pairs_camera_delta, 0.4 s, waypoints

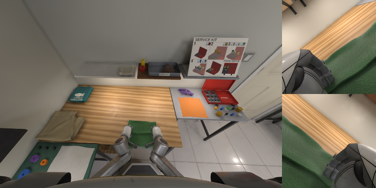R 107 339 807, 0 54 84, 1 -84 54, 26, tips 15 31 134, 25 73 135, 6 73 135, -11 73 131. L -93 335 810, 2 53 85, -8 85 -52, 24, tips 15 -31 134, 25 -71 135, 7 -71 135, -11 -72 131. Base. Head 0 48. Camera 848, 0 -67 -74

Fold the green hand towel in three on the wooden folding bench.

R: position x=+0 y=+2 z=+3 rotation rx=-1.1 ry=+0.0 rz=+0.0 grip=+4 thumb thumb_x=-1 thumb_y=-4 thumb_z=+1 middle middle_x=+0 middle_y=+1 middle_z=+0 ring ring_x=+0 ring_y=+0 ring_z=+0 | L: position x=+0 y=+1 z=+2 rotation rx=-1.1 ry=+0.0 rz=+0.0 grip=+1 thumb thumb_x=+0 thumb_y=+2 thumb_z=+0 index index_x=+0 index_y=+0 index_z=+0 middle middle_x=+0 middle_y=+0 middle_z=+0 ring ring_x=+0 ring_y=+0 ring_z=+0 | base forward=+0 left=+0 turn_left=+0.0
